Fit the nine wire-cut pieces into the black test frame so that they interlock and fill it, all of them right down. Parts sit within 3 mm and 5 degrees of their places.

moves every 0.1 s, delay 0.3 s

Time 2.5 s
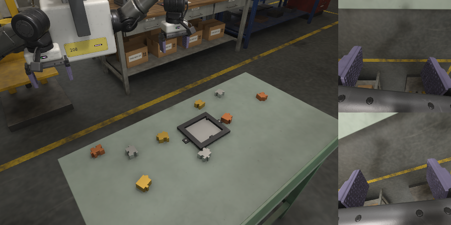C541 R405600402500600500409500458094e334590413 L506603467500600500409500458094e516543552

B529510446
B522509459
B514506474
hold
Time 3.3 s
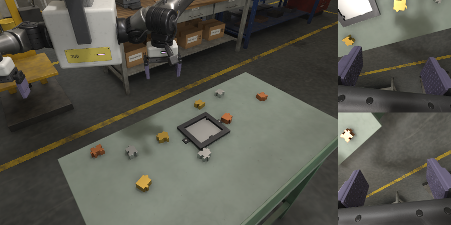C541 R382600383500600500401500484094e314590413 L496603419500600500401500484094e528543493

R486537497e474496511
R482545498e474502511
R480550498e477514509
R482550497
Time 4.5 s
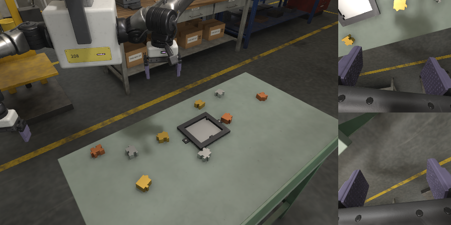C541 R364647381500600500401500484094e295604422 L496603419500600500401500484094e529543493

R499500500
hold
R500500500
hold
hold
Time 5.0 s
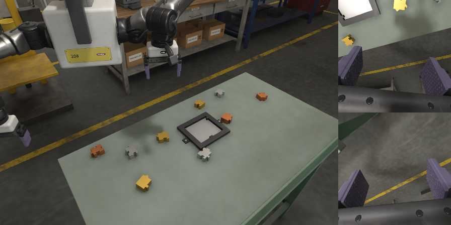C541 R363651380500600500401500484094e293606423 L496603419500600500401500484094e529543493

L502500500
L506499501499499500500
L511498503498498501500
L515498504497497501500e507503514
L519499505496497501500e508503517
L522499506495496502500e511505521
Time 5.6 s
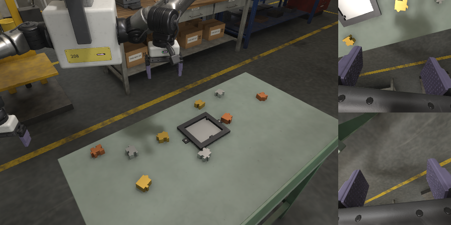C541 R363651380500600500401500484094e293606423 L498603420500600499402500483094e529543494

L525499508495496503500e513508524
L527501510494495503500e514512526
L529503511493495503500e515515528
L529505511493495504500e516518529
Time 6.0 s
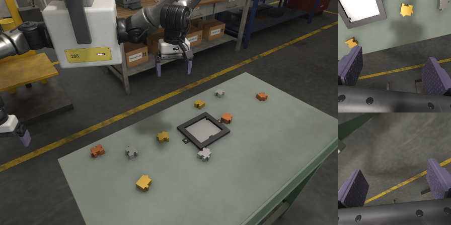C541 R363651380500600500401500484094e293606423 L506602422497600492403496477094e533545501

L528508511492495505500e516522529
L528512512492496506500e517527530
L525515511492497507500e517532529
L521519509491497507500e516536526
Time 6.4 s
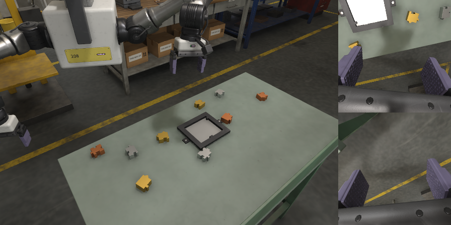C541 R363651381500600500401500484094e293606423 L519604427492598482405487471094e540552513

L515522506490498508500e515541523
L509525503490500508500e514546519
L502528499490501509500e512549512
L495529493491502509500e510549505
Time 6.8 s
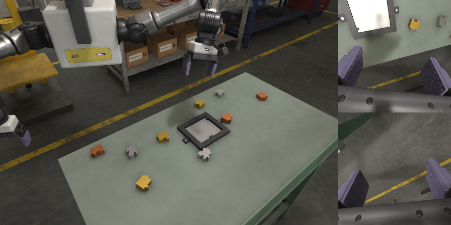C541 R363651381500600500401500484094e293606423 L529611431483593468409473470094e547565525

L488529489492502510500e508551499
L484530486494501511500e506549493
Re500500499 L480532484499498513500e503548485
L479534484505496515500e501544480
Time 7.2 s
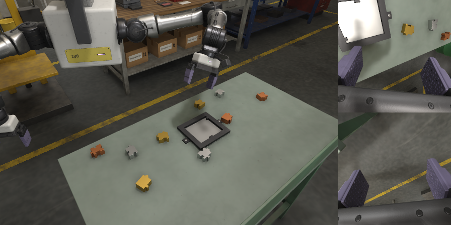C541 R363651381500600500401500484094e293606423 L529623430470585456413457476094e552586531

L475533481508495515500e498541472
L469532480511495513500e496537467
L463529478512497511500e494530463
L459525477513498509500e492524459
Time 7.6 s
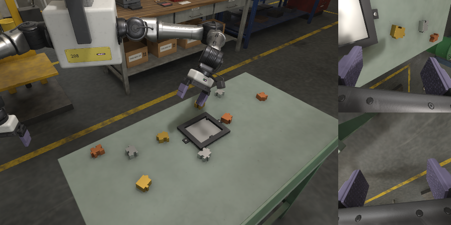C541 R363651381500600500401500484094e293606423 L520637423455578456424441473094e554607525

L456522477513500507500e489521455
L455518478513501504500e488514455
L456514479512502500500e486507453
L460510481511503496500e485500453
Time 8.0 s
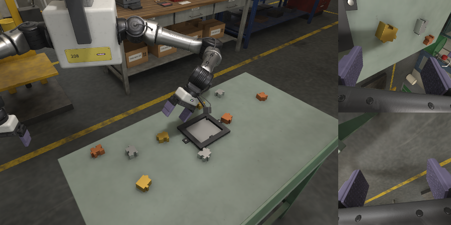C541 R363651380500600500401500484094e293606423 L504649413445577468436436458094e551621509

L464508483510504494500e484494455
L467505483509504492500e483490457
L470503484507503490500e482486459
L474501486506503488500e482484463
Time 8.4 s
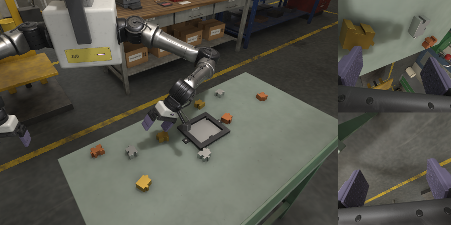C541 R363651380500600500401500484094e293607423 L485655404445582484433445450094e545624488

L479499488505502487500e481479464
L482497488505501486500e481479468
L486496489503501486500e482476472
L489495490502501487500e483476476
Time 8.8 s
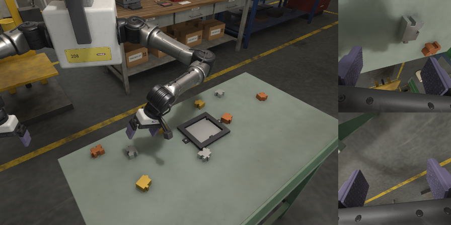C541 R363651380500600500401500484094e293606423 L473656398458591496423462448094e537619470

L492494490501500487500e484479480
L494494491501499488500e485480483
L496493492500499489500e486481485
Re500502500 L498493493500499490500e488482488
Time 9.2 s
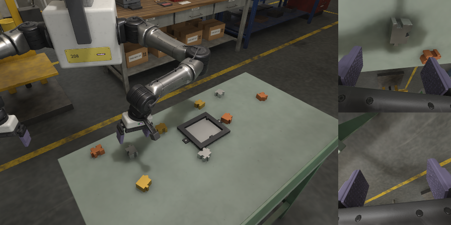C541 R363651380500600500401500484094e293606423 L467654393477597500417481448094e530609458

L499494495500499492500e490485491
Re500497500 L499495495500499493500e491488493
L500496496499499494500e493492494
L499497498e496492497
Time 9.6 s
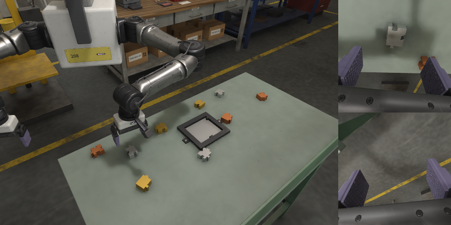C541 R363651380500600500401500484094e293606423 L466651390493600501416494446094e523601451

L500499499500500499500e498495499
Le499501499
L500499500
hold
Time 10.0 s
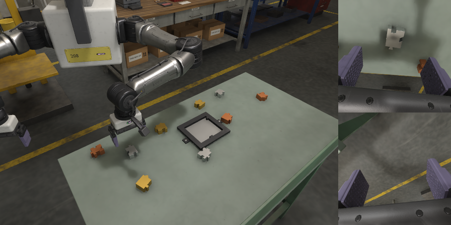C541 R363651380500600500401500484094e293605423 L466650388499600500416499446094e520596449

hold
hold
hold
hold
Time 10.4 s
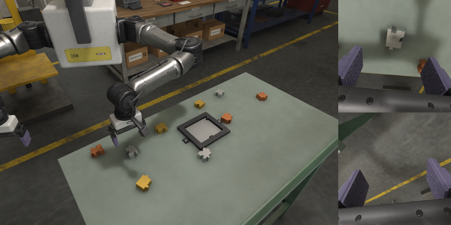C541 R363651380500600500401500484094e293605423 L466650388500600500416500445094e520597449

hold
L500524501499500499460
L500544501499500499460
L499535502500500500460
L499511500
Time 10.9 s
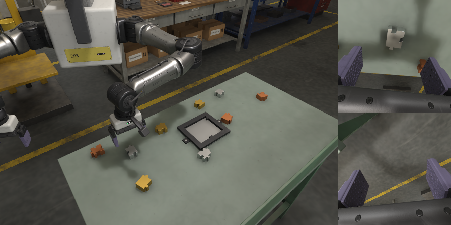C541 R363651380500600500401500484094e293605423 L466650388500600500416500445094e520597449

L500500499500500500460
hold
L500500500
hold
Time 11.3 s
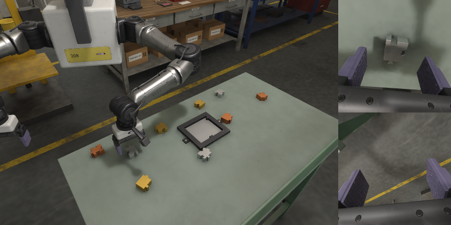C541 R363651381500600500401500484094e293605423 L466662388500600499416500445077e520603448

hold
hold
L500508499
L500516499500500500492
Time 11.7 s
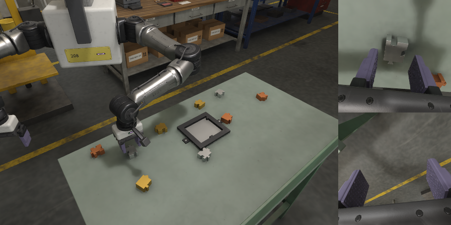C541 R363651381500600500401500484094e293605423 L466662388500600500416500445051e520603448

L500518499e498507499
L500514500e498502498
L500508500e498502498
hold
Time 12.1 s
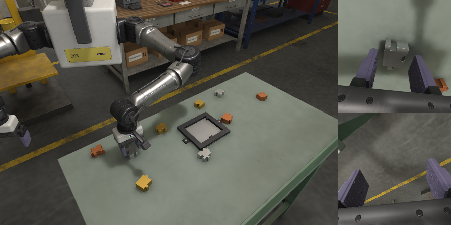C541 R363651381500600500401500484094e293605423 L466666388500600500416500445051e519605448

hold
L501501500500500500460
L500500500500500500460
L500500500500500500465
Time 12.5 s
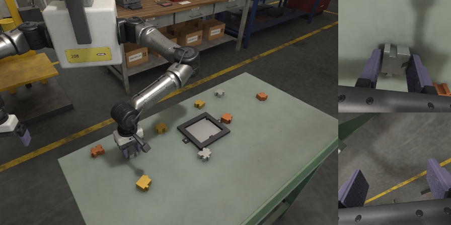C541 R363651381500600500401500484094e293606423 L466669388500600500416500445043e519606448

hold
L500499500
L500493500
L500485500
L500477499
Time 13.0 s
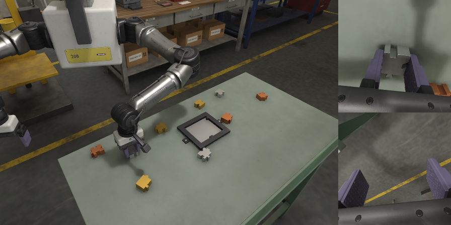C541 R363651381500600500401500484094e293606423 L466669388500600500416500445035e519606448

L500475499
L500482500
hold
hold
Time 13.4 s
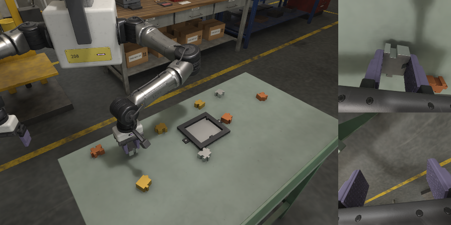C541 R363651381500600500401500484094e293606423 L466663388500600500416500445035e519604448

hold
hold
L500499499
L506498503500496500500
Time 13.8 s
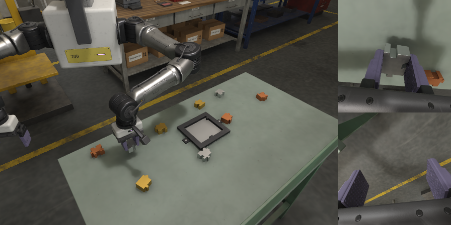C541 R363651381500600500401500484094e293606423 L466660388500600500416500445035e520602448

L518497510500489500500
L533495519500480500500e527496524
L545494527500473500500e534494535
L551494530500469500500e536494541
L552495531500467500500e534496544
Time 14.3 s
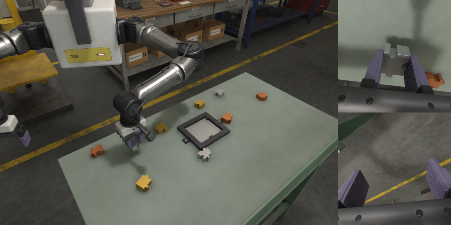C541 R363651380500600500401500484094e293606423 L470659391500600500423500436035e523602451

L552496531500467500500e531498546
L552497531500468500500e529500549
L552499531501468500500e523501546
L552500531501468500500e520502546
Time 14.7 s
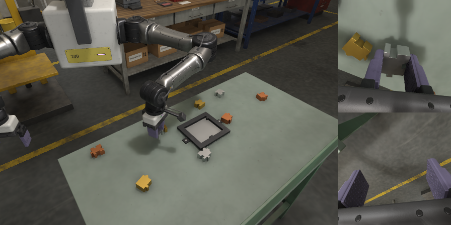C541 R363651381500600500401500484094e293606423 L492657404500600499460500408035e537599467

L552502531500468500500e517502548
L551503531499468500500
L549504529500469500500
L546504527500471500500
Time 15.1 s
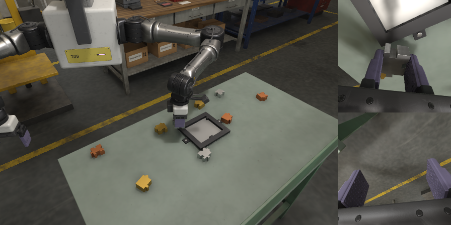C541 R363651381500600500401500484094e293606423 L515657418500600500507500400035e548600488

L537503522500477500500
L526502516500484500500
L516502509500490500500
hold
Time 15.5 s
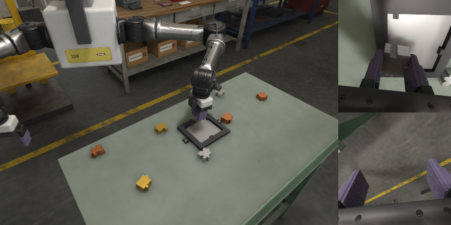C541 R363651381500600500401500484094e293606423 L535659430500600499550500413035e553601507

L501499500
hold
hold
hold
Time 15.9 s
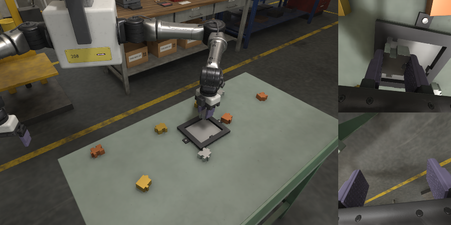C541 R363651381500600500401500484094e293606423 L541660434500600500560500420035e554602514

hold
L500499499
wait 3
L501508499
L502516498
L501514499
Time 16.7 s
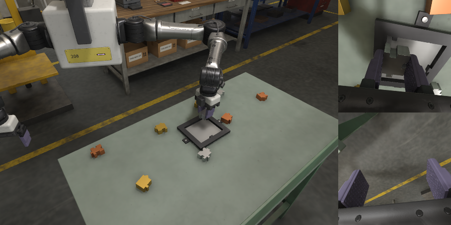C541 R363651381500600500401500484094e293606423 L541660433500600499560500420035e554602513

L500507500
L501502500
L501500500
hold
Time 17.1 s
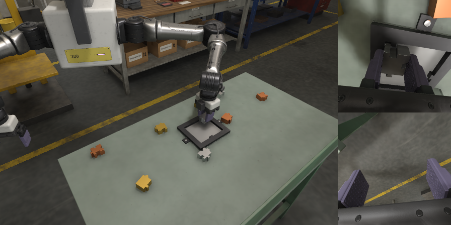C541 R363651380500600500401500484094e293606423 L541665433500600500560500420035e553603512

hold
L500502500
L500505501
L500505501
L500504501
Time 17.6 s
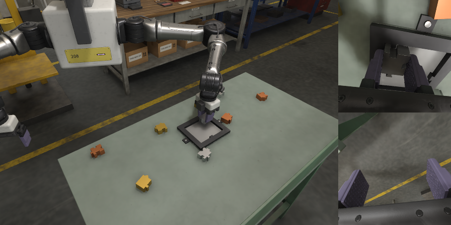C541 R363651381500600500401500484094e293606423 L541666433500600499560500420035e553603512

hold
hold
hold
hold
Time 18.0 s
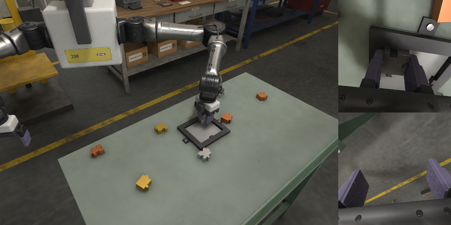C541 R363651380500600500401500484094e293606423 L541668433500600499560499420035e553603512

L500500500501500500514
L500500500501500500505
hold
hold
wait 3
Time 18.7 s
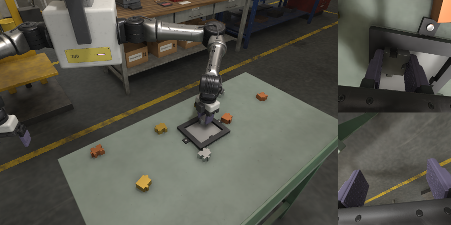C541 R363651380500600500401500484094e293606423 L541668433500600500560500420036e553603512

hold
L500493500
L501486500
L502484501
L506486504500499500517
L515490510500494500500
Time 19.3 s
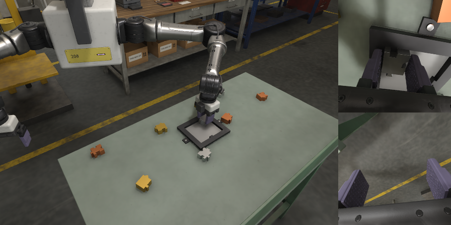C541 R363651381500600500401500484094e293606423 L541667433500600500560500420040e553603512

L526495516500487500500
L539496523500481500500
L548496529500476500500
L552496532500474500500
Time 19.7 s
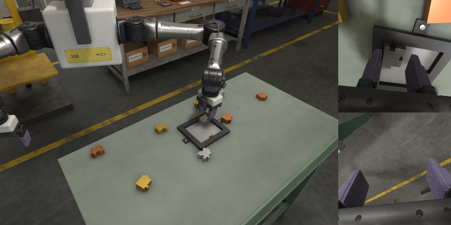C541 R363651380500600500401500484094e293606423 L544661435500600500563500422040e554602515

L552497532500474500500
L551498531500474500500
L551500531500474499500
L552501532500474499500
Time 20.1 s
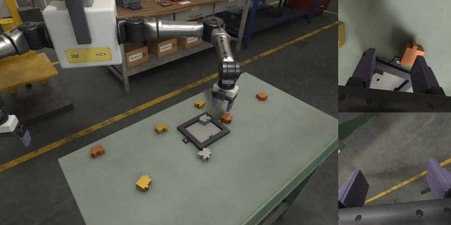C541 R363651381500600500401500484094e293606423 L563659447500600500585500447057e554602527

L553502532500473500500
L553504531500474500500
L551505531500474499500
L547505529500476499500
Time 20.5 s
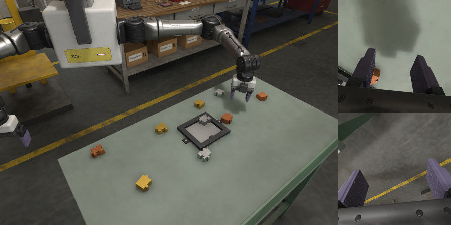C541 R363651380500600500401500484094e293606423 L586659461500600500599500484057e553602535

L542505525500479499500
L533504518501484499500
L521504512501489500500
L510502505500495500500
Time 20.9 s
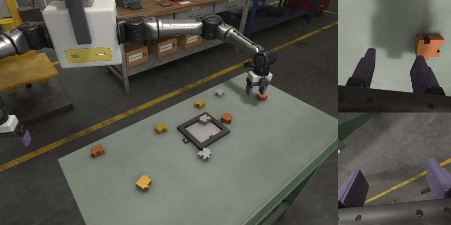C541 R363651381500600500401500484094e293606423 L607661474499600499597501522057e553602534

L503501501
hold
hold
hold
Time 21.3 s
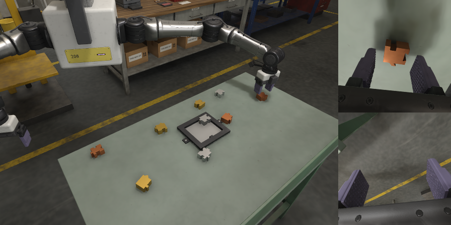C541 R363651380500600500401500484094e293606423 L618662480499600500592501539057e553603529

L500500500
L501504500
L502512500500499500500
L501516499500499500492
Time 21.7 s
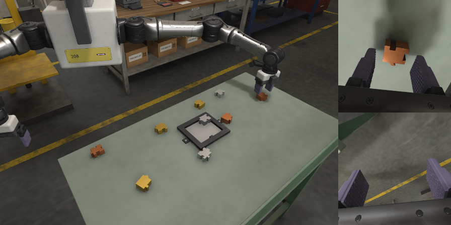C541 R363651380500600500401500484094e293606423 L618662480500600500592500539057e553603529

L500516500
L501511501
L500505500
hold
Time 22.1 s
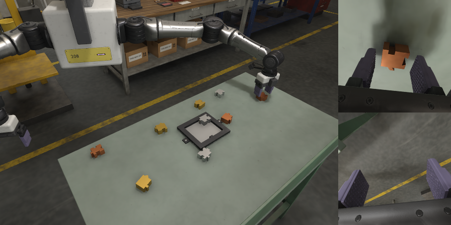C541 R363651380500600500401500484094e293606423 L618666480500600500592500540057e554604527

L500500500
L500500500500500500460
L500500500500500500460
L500500500500500500460
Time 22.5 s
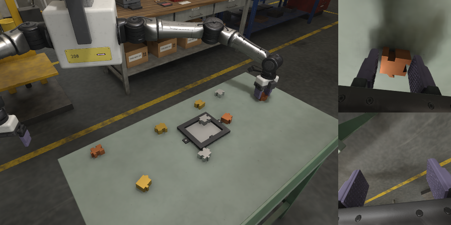C541 R363651381500600500401500484094e293606423 L618669480500600500592500540049e554604526

hold
L500496500
L500490500
L501482500
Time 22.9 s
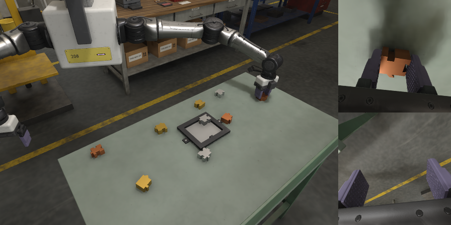C541 R363651381500600500401500484094e293606423 L618669480500600500592500540041e554604526

L501475500
L501477500
hold
L500497499
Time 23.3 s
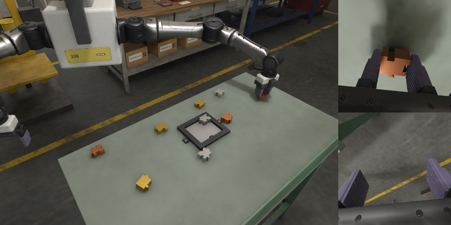C541 R363651381500600500401500484094e293606423 L618666480500600500592500540041e554604528

hold
L500499500
hold
hold
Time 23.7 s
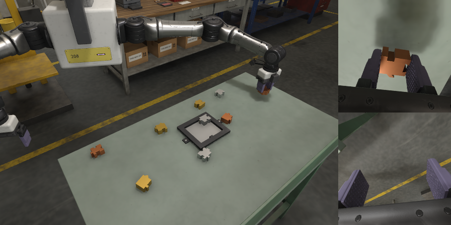C541 R363651381500600500401500484094e293606423 L618660480500600500592500540041e553603529

L493498494500509500500
L484496487500519500500
L475495480500529500500
L469495476500536500500
L466495474500540500500
